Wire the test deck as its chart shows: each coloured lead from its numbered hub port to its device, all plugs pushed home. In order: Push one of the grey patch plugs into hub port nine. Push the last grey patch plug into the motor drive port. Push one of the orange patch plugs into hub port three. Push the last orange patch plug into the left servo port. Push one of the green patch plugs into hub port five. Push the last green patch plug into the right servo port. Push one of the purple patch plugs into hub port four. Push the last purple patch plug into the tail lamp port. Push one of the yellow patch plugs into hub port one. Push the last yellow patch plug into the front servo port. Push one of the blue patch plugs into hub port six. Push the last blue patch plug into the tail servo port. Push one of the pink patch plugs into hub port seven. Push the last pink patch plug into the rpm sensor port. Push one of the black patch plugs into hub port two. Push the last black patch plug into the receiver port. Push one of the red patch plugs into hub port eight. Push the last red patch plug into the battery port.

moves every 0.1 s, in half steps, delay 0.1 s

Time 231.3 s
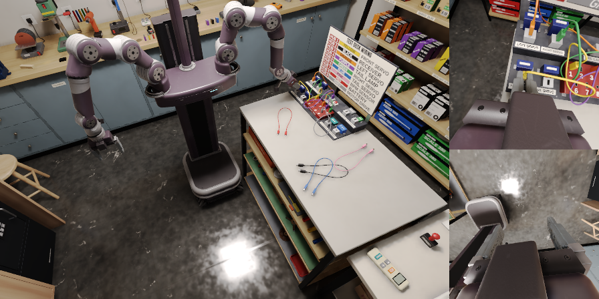C551 R349718424500600500407500464094e371600450 L598731551565572525536500407008e546622534

hold
hold
L500500500
L502502501
L502504501
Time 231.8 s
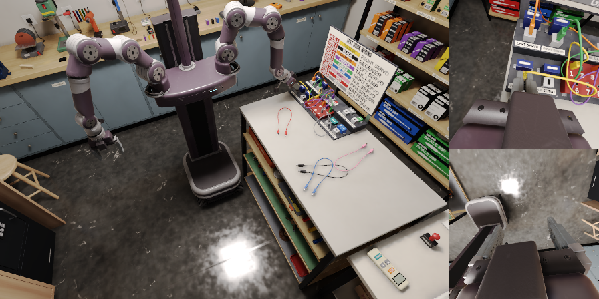C551 R349718424500600500407500464094e371600450 L598731550565572525536500407008e546623534

L499506502
L497506500
L500506500
L500506500
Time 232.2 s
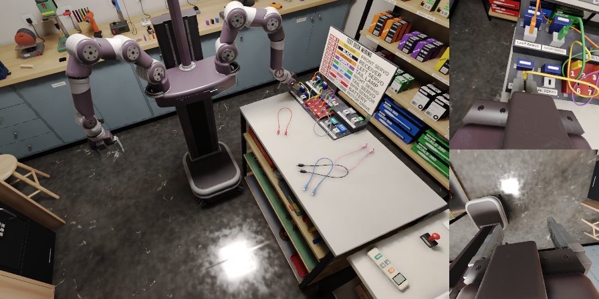C551 R349718424500600500407500464094e371600450 L598732551565571525536500407008e546624534

hold
L500504500
hold
L500506500
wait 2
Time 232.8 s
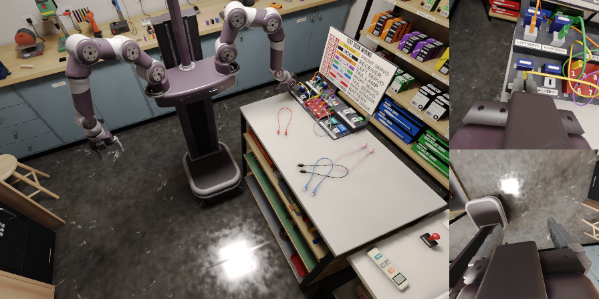C551 R349718423500600500407500464094e371600450 L598733551566571525536500407008e547624534

hold
hold
hold
L500506500500498503500
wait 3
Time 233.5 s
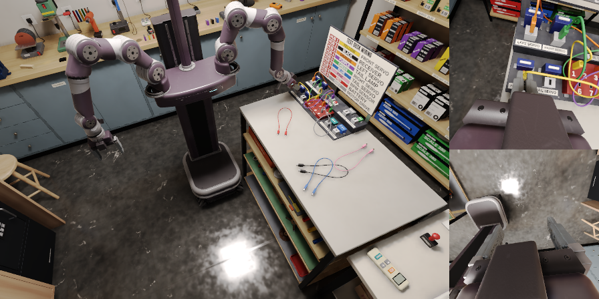C551 R349718423500600500407500464094e371600450 L598733550565571526537501407008e547625533

L497506500
L498506503
hold
L499504504
L501504506
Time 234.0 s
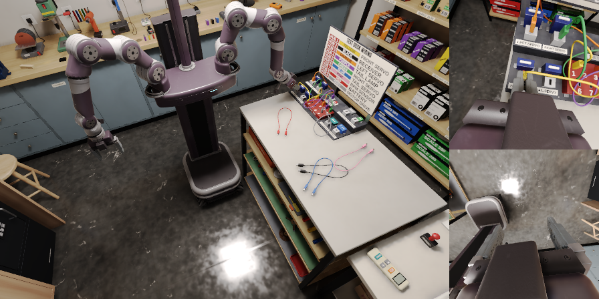C551 R349718423500600500407500464094e371600450 L598733551565571526536500407008e547625533

hold
L501506506
L504506505
L505506504
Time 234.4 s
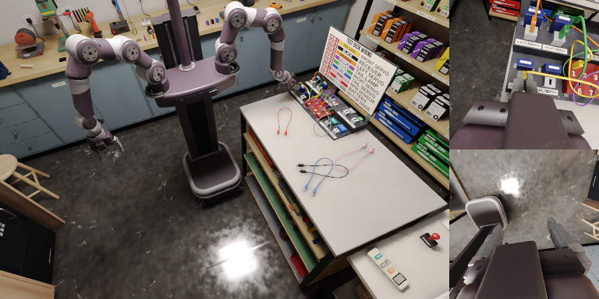C551 R349718423500600500407500464094e371600450 L598733551565571525536500407008e547625534

hold
hold
L504504501
hold
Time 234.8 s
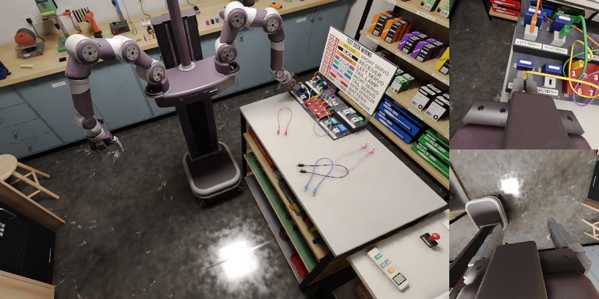C551 R349718423500600500407500464094e371600450 L598733551565572526536500407008e547625534

L504506501
L503506500
L500504500
hold
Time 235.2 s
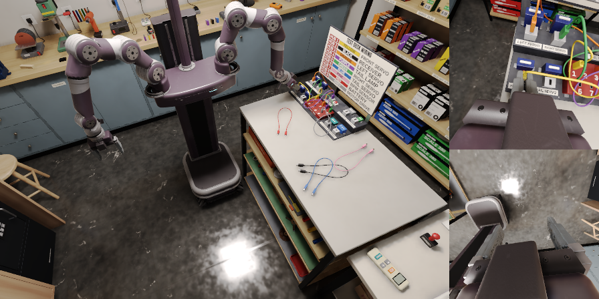C551 R349718423500600500407500464094e371600450 L598733550565571526537501407008e547625533

L499506502
L497506500
L496506502
hold
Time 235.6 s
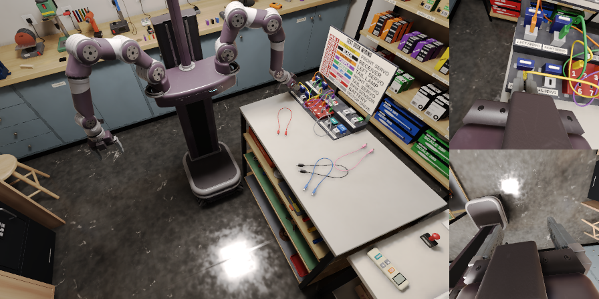C551 R349718423500600500407500464094e371600450 L598733550565571526537501407008e547625533

L498506503
hold
L499506502499500502500
hold
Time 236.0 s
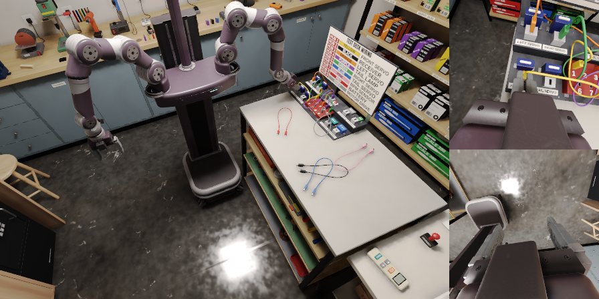C551 R349718423500600500407500464094e371600450 L598733551566571526536500407008e547625533

L499506502500502503500
L498506503
L498506506
L497506508
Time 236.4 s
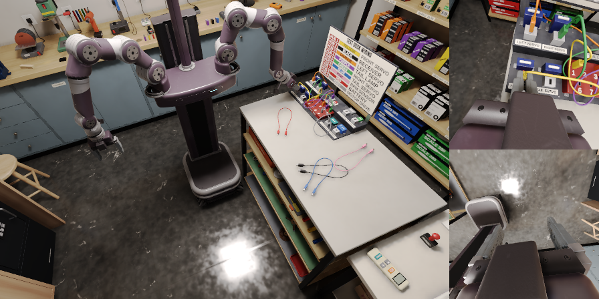C551 R349718423500600500407500464094e371600450 L598733551566571525535500406008e547625534

hold
L500506510500498503500
hold
L501506511
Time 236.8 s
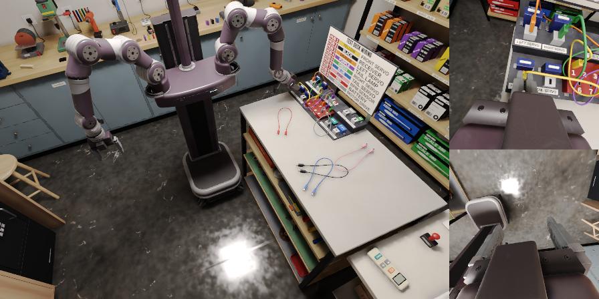C551 R349718423500600500407500464094e371600450 L598733551566571524535499406008e547625534

L503506510
L504506511
L505506506502500501500
L505506504502502501500
L504506501502504501500
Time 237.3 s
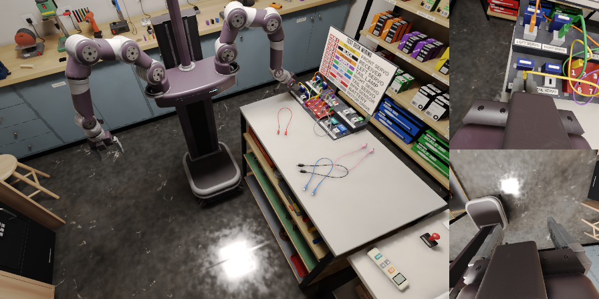C551 R349718423500600500407500464094e371600450 L598733551566572524534500406008e547625535

L503506500500504500500
L501506498500504500500
L500506497
hold
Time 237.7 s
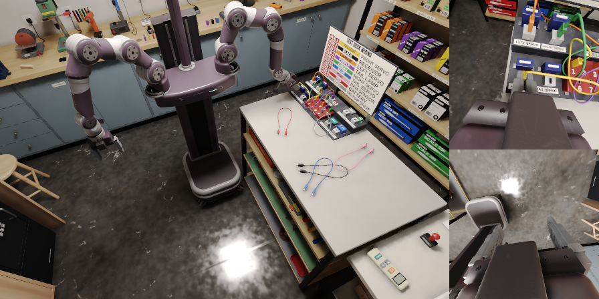C551 R349718424500600500407500464094e371600450 L598733551567571523532500405008e546625535

L500506497499500502500
hold
L501506496
L502506494
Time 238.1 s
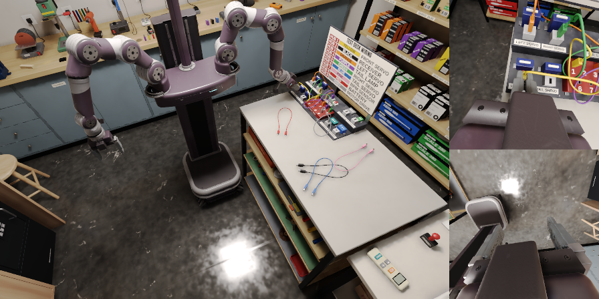C551 R349718424500600500407500464094e371600450 L598733551567571523533500406008e547625534

hold
L503506492
L503506490
L503506487
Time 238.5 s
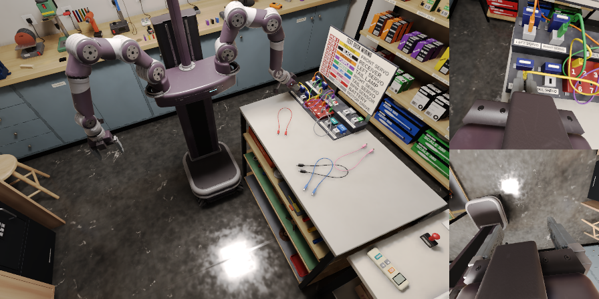C551 R349718424500600500407500464094e371600450 L598733550566571524533501406008e547625534

L501506488499502502500
L501506496499500502500
L500504500499498502500
L499502504499494502500
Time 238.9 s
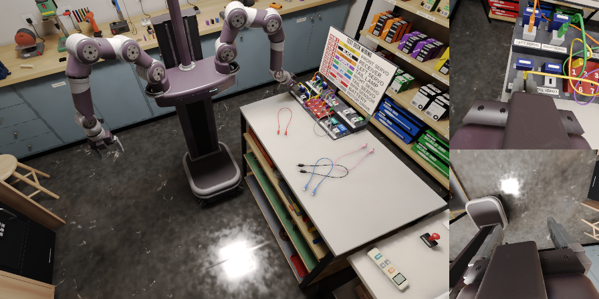C551 R349718424500600500407500464094e371600450 L598733550566571526534502406008e547625533

L498500506499494502500
L498500506499494502500
L498502506
L498504506
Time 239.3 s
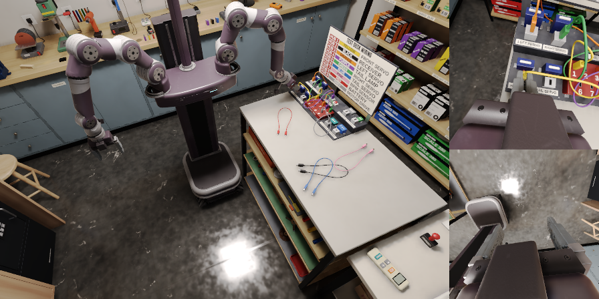C551 R349718423500600500407500465094e371600450 L598733550565571527538501407008e547625533

L498504506500500500500
L499504504
L498506503502500501500
hold
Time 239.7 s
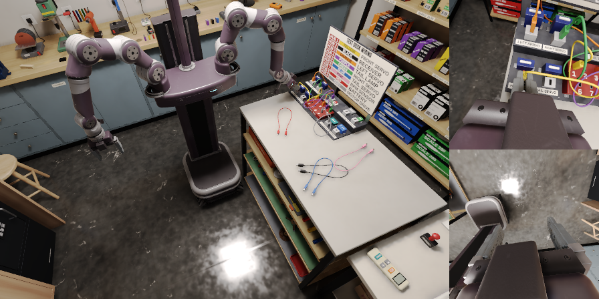C551 R349718423500600500407500464094e371600450 L598733550565571527537501407008e547625533

L495506504
L494506501
L493506502
L492506501
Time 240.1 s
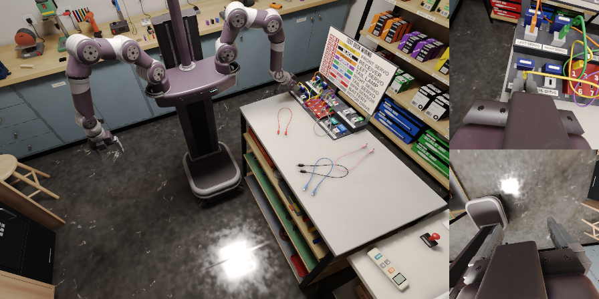C551 R349718423500600500407500464094e371600450 L598733550566570527537501407008e547625533

L489506501
L486506502
L484508501
L483508502
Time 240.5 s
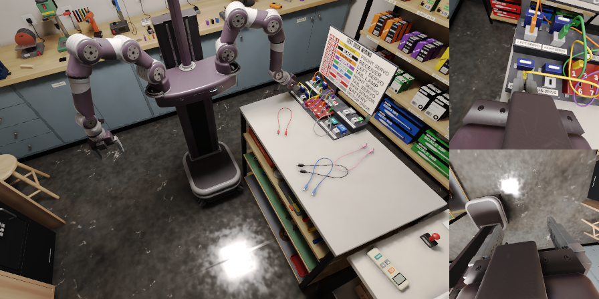C551 R350717423500600500407500464094e371600450 L598733550567569527537501407008e547625533

L488508503500500507500
L492508501
L494508501500502507500
L494508501498504506500
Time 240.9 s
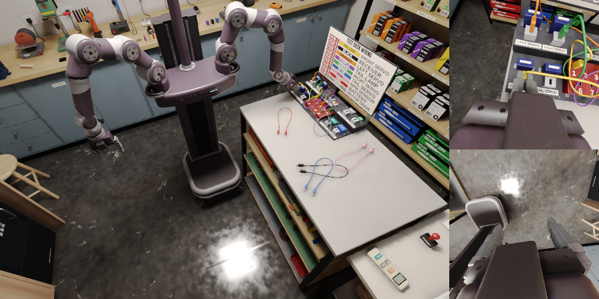C551 R349718423500600500407500464094e371600450 L598733550567570527536501407008e547626533

hold
hold
L492508501
L488508503
L486506505
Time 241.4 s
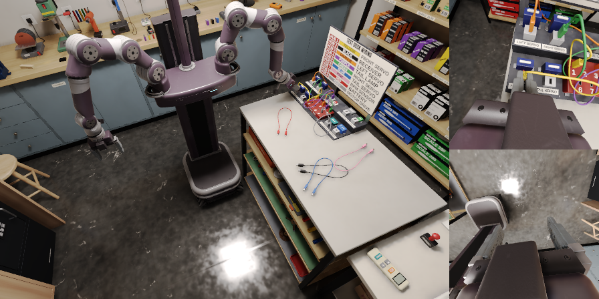C551 R349718423500600500407500464094e371600450 L598733550567570525535501406008e547625534

L484506505501500506500
L482508507
L486508505500500503500
L492508501499500502500
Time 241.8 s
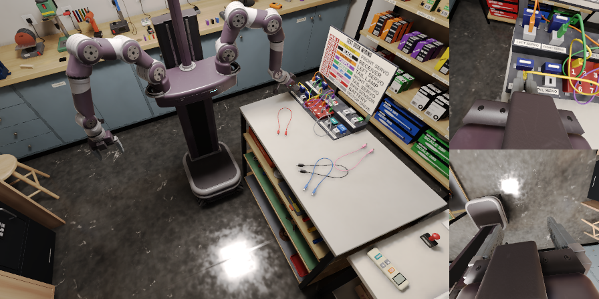C551 R350718423500600500407500464094e371600450 L598733551568569524534501406008e546625534

L494508501499500502500
L498506499
L501504498499502504500
L502502497
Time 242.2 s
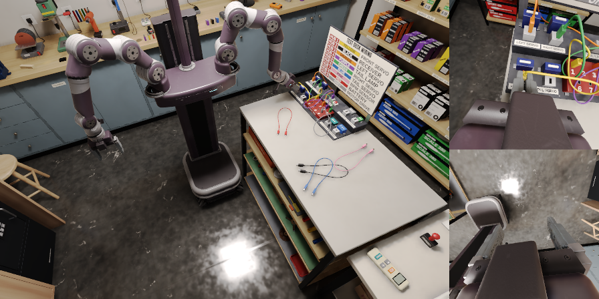C551 R349718423500600500407500464094e371600450 L598733551569568524533500406008e546626534

hold
L503504500
L504504498
L505504491
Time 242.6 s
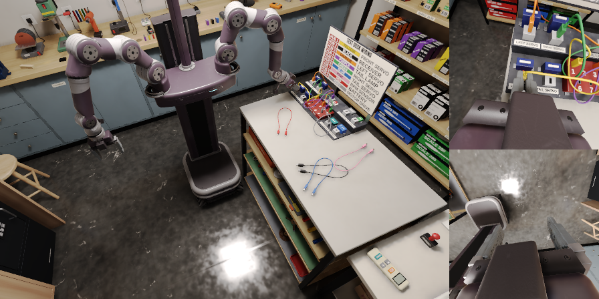C551 R349718424500600500407500464094e371600450 L598733551568569524533500405008e546626534

L506506489
L505506491
L502506494497500500500
L501504498497496500500
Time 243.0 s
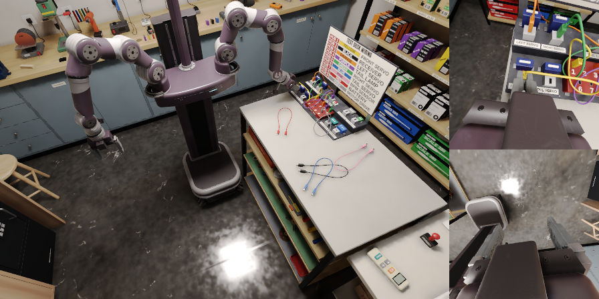C551 R349718424500600500407500464094e371600450 L598733550568569525534501406008e547626533

L500506500497494500500
L499506504497494500500
L499506504497494500500
L498506506
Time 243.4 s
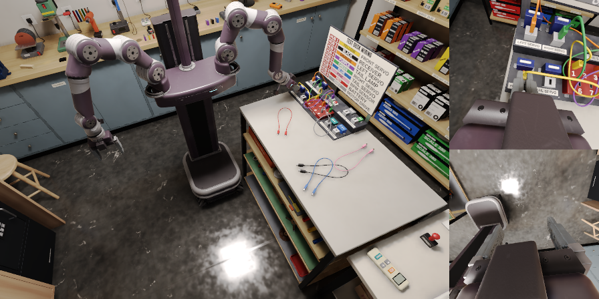C551 R349718423500600500407500464094e371600450 L598733550568568527537500407008e547626533

hold
L498506506500498503500
hold
hold
L495506509
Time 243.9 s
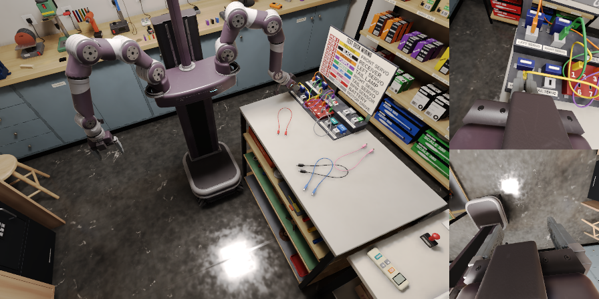C551 R349718423500600500407500464094e371600450 L598733550568569527538499408008e547626533

hold
L496506512
L495506514
L496506515
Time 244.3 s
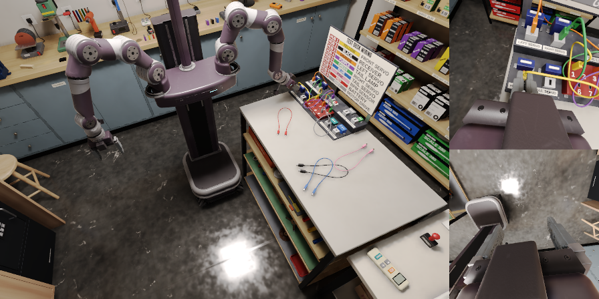C551 R349718423500600500407500464094e371600450 L598733551568569526538498407008e547626534

L497506510502500504500
L498508506503504502500
L499506502503508502500
L501506498502508504500
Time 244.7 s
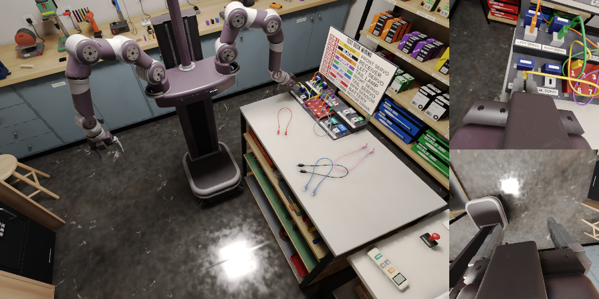C551 R349718423500600500407500464094e371600450 L598733551569568524535498406008e547626534

L501506496502508504500
L502506494500506503500
hold
L501506496499500502500
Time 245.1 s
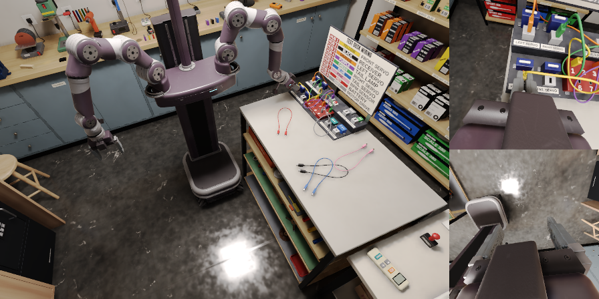C551 R349718424500600500407500464094e371600450 L598733550569569523531500405008e546626535

L500506497499496502500
L501506498499496502500
L503506500
L502506501
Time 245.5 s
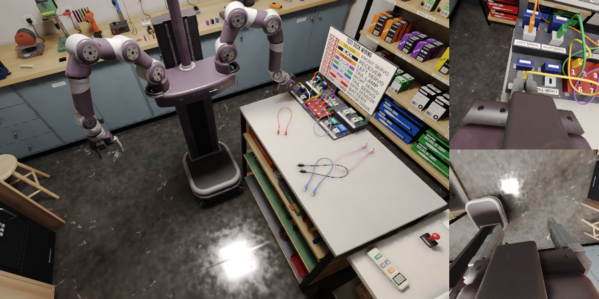C551 R349718424500600500407500464094e371600450 L598733550568568525534501406008e547626534

L503506502
L505506504
L507506508
L508506506
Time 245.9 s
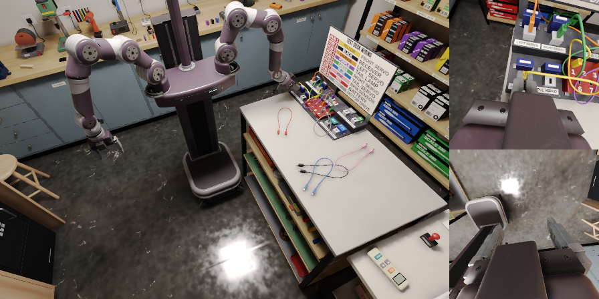C551 R349718423500600500407500464094e371600450 L598733551568569524533500406008e547626534

L510506507
L513506510
L514504511500498500500
hold
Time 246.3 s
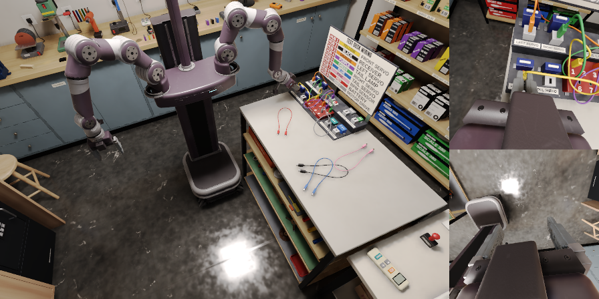C551 R349718423500600500407500464094e371600450 L598733551568570523533500406008e547626535

L511506509501500498500
L509504505
L506504502501502498500
L503504500
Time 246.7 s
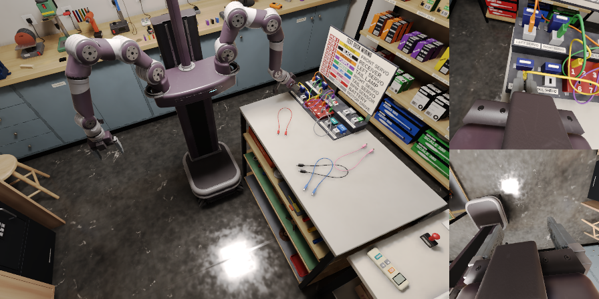C551 R349718423500600500407500464094e371600450 L598733551568570523533500406008e547626535

L501504498501502498500
L498504499
L497504498
hold
